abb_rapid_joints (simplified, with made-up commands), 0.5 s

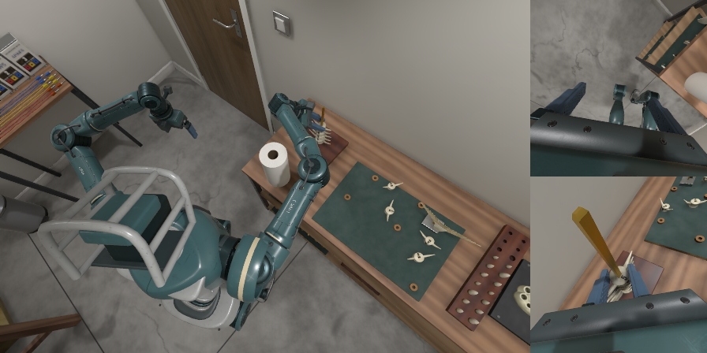R joints 94 18 -102 60 -125 104 115, 625 -276 150, 19 -72 -67, -97 -24 -1, 33. L joints 118 50 -98 106 111 -98 57, 418 214 252, 0 0 -100, 0 -100 0, 110. Torso joints 250. Base. Camera 63 -352 1032, 31 24 -92, 30 -94 -14
T_ROB_R: MoveAbsJ [93.5,18.3,-101.6,60.4,-125.2,104.3,114.8], v10, fine, tool0;
T_ROB_R: g_MoveTo 32.7;
T_ROB_L: MoveAbsJ [118.4,49.6,-98.0,106.3,111.5,-98.1,57.0], v10, fine, tool0;
T_ROB_L: g_MoveTo 110.0;
Set_torso [250.5];
Set_base [0.0,0.0,0.0];

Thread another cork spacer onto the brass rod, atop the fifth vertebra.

T_ROB_R: MoveAbsJ [93.6,18.3,-101.6,60.4,-125.1,104.4,114.8], v10, fine, tool0;
T_ROB_R: g_MoveTo 46.7;
